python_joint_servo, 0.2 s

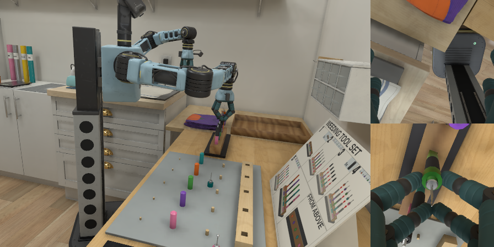R joints 84 38 -81 94 85 -95 61, 498 -146 146, 0 0 -100, 100 -8 0, 14, tips 18 -15 130, 19 15 130, -19 7 127, -19 -7 127. L joints 131 59 -107 115 -63 98 -35, 393 225 299, 0 0 -100, 0 -100 0, 112, tips 19 66 131, 19 -66 131, -19 -66 131, -19 66 131. Torso joints 623. Base. Camera 66 -1250 466, 22 93 -29, 98 -21 6
right.servo_j([1.463, 0.659, -1.414, 1.649, 1.490, -1.665, 1.059])
right.gripper.move(0.014)
right.move_thumb(0.018, -0.015, 0.130)
right.move_index(0.019, 0.015, 0.130)
right.move_middle(-0.019, 0.007, 0.127)
right.move_ring(-0.019, -0.007, 0.127)
left.servo_j([2.293, 1.025, -1.869, 2.015, -1.102, 1.712, -0.604])
left.gripper.move(0.112)
left.move_thumb(0.019, 0.066, 0.131)
left.move_index(0.019, -0.066, 0.131)
left.move_middle(-0.019, -0.066, 0.131)
left.move_ring(-0.019, 0.066, 0.131)
torso.move(0.623)
base.move(0.000, 0.000, 0.000)

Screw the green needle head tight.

right.servo_j([1.465, 0.669, -1.412, 1.697, 1.497, -1.672, 1.769])
right.gripper.move(0.000)
right.move_thumb(0.018, -0.009, 0.128)
right.move_index(0.019, 0.003, 0.126)
right.move_middle(-0.019, 0.004, 0.126)
right.move_ring(-0.019, -0.004, 0.126)
left.servo_j([2.296, 1.023, -1.866, 2.010, -1.098, 1.717, -0.605])
torso.move(0.621)
